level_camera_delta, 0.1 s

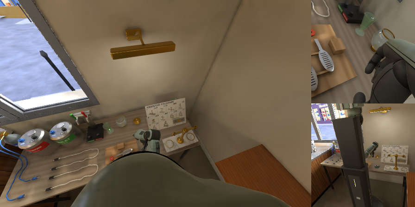R -120 860 308, 1 100 -7, -81 4 59, 28, tips 22 24 129, 22 89 130, 8 52 90, -13 48 80. Base. Head -18 50. Camera 1042, 0 77 64, 100 0 0

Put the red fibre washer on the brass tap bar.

R451515488500490502501t500500500i500500500m500499500r500500500 B500500500 E500500
